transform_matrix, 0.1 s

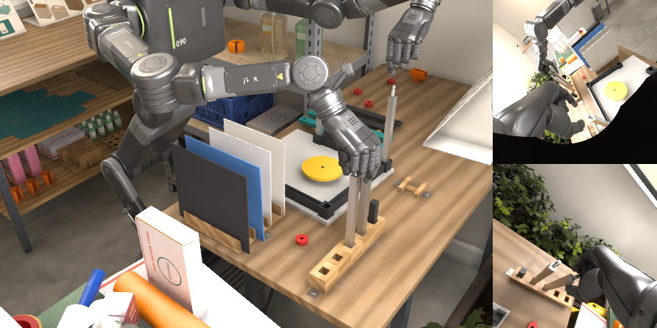R 694 -162 1031, 1 0 -100, 100 0 1, 16, tips 15 25 124, 15 69 126, 6 43 74, -10 41 66, -22 39 60. L 599 176 1113, -1 -1 -100, 3 100 -1, 18, tips 15 -24 124, 15 -70 126, 6 -44 75, -10 -41 66, -21 -40 59. Base. Camera 1095 -928 1629, -56 61 -56, 76 65 -5
right matrix: 0.005 1.000 0.007 0.694 1.000 -0.005 0.000 -0.162 0.000 0.007 -1.000 1.031; gripper: 0.016; thumb: 0.015 0.025 0.124; index: 0.015 0.069 0.126; middle: 0.006 0.043 0.074; ring: -0.010 0.041 0.066; little: -0.022 0.039 0.060
left matrix: -1.000 0.030 -0.007 0.599 0.030 1.000 -0.009 0.176 0.006 -0.009 -1.000 1.113; gripper: 0.018; thumb: 0.015 -0.024 0.124; index: 0.015 -0.070 0.126; middle: 0.006 -0.044 0.075; ring: -0.010 -0.041 0.066; little: -0.021 -0.040 0.059
base: 0.000 0.000 0.000

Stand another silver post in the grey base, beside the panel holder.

right matrix: 0.005 1.000 0.007 0.694 1.000 -0.005 -0.001 -0.163 -0.001 0.007 -1.000 1.015; gripper: 0.009; thumb: 0.015 0.030 0.124; index: 0.015 0.063 0.126; little: -0.021 0.039 0.060
left matrix: -1.000 0.029 -0.007 0.599 0.030 1.000 -0.009 0.176 0.006 -0.009 -1.000 1.113; middle: 0.006 -0.043 0.074
